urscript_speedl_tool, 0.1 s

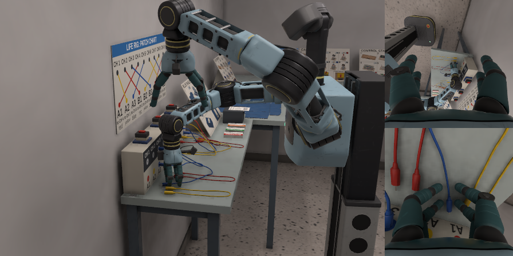R -73 623 1368, 2 100 0, 22 0 -97, 21, tips 18 -19 131, 19 18 131, -19 18 131, -19 -18 131. L -35 235 1026, 1 98 21, -100 0 4, 112, tips 19 66 131, 19 -66 131, -19 -66 131, -19 66 131. Base. Camera 638, 0 29 96, 100 1 0

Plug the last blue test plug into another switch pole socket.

speedl(in_tool([0.000, 0.000, 0.000, 0.00, 0.00, 0.00]), a=5) # right
rq_move(228) # right
set_thumb([0.000, 0.000, 0.000]) # right
set_index([0.000, 0.000, 0.000]) # right
set_middle([0.000, 0.000, 0.000]) # right
set_ring([0.000, 0.000, 0.000]) # right
speedl(in_tool([0.000, -0.003, -0.001, 0.00, 0.00, 0.00]), a=5) # left
rq_move(0) # left
set_thumb([0.000, 0.000, 0.000]) # left
set_index([0.000, 0.000, 0.000]) # left
set_middle([0.000, 0.000, 0.000]) # left
set_ring([0.000, 0.000, 0.000]) # left
set_base([0.000, 0.000, 0.00])
